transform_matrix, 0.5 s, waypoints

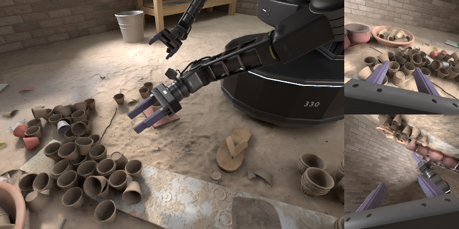R 586 105 288, 22 98 -1, -77 17 -61, 85. L 595 483 190, 76 52 -40, 56 -83 -1, 66. Camera 395 876 554, 15 -76 -63, -99 -16 -5
right matrix: 0.594 -0.775 0.216 0.586 -0.139 0.166 0.976 0.105 -0.793 -0.610 -0.009 0.288; gripper: 0.085
left matrix: 0.337 0.561 0.756 0.595 0.218 -0.828 0.517 0.483 0.916 -0.009 -0.401 0.190; gripper: 0.066

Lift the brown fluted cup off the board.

right matrix: 0.727 -0.657 0.199 0.602 -0.154 0.126 0.980 0.122 -0.669 -0.743 -0.009 0.271
left matrix: 0.355 0.695 0.625 0.657 0.346 -0.719 0.603 0.493 0.868 0.002 -0.496 0.168
